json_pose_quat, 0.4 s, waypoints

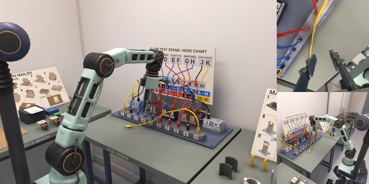R 525 27 132, -16 11 -98, -60 -80 1, 47. Base. Camera -340 -709 572, 71 64 -29, 66 -75 -4
{"arm": {"position": [0.525, 0.027, 0.132], "rotation": [0.027, -0.943, 0.318, 0.095], "gripper": 0.047}, "base": [0.000, 0.000, 0.000]}

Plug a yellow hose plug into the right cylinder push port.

{"arm": {"position": [0.522, 0.124, 0.100], "rotation": [0.118, -0.856, 0.449, 0.227]}}
